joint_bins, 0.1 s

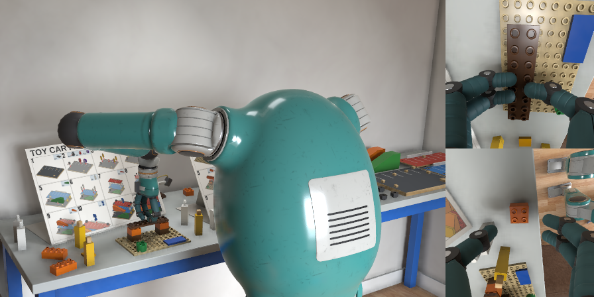R joints 75 46 -72 123 68 -86 -81, 340 -66 72, 1 7 -100, -99 11 0, 57, tips 0 -37 145, 12 36 146, -12 37 146. L joints 85 59 -85 108 -101 71 -107, 439 179 55, 1 0 -100, -100 -5 -1, 9, tips 0 14 127, 12 -12 129, -12 -12 129. Torso joints 455. Base. Camera -1074 863 714, 82 -51 -25, -53 -85 3

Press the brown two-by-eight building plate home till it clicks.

128 128 128 128 128 128 128 116 128 128 128 128 128 128 128 128 128 127 128 128 128 127 127 128 28 128 128 128 128 128 128 128 128 128 128 128 128 128
